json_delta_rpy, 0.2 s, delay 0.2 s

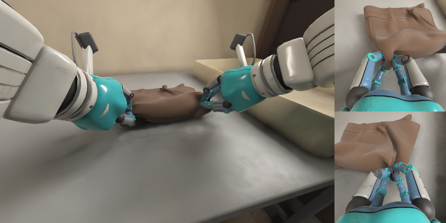R 426 -151 850, 70 34 -63, -26 -70 -67, 3, tips 0 -3 123, 14 0 123, 0 14 123, -5 0 127. L 406 44 850, 73 -23 -65, 37 -66 65, 6, tips 0 8 123, 13 0 123, 0 -11 123, -8 0 123. Base. Head -9 32. Camera 166 -13 992, 84 -13 -52, -15 -99 0

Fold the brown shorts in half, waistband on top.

{"right": {"grip": 0.00, "thumb": {"thumb_x": 0.0, "thumb_y": -2.5, "thumb_z": 2.1}, "index": {"index_x": 2.4, "index_y": 0.0, "index_z": 2.2}, "middle": {"middle_x": 0.0, "middle_y": 2.7, "middle_z": 2.6}, "ring": {"ring_x": -2.7, "ring_y": 0.0, "ring_z": 3.4}}, "left": {"position": {"x": 0.1, "y": 0.5, "z": -0.2}, "grip": 0.00, "thumb": {"thumb_x": 0.0, "thumb_y": 2.1, "thumb_z": 0.4}, "index": {"index_x": 2.2, "index_y": 0.0, "index_z": 0.6}, "middle": {"middle_x": 0.0, "middle_y": -2.2, "middle_z": 0.8}, "ring": {"ring_x": -2.3, "ring_y": 0.0, "ring_z": 0.4}}}
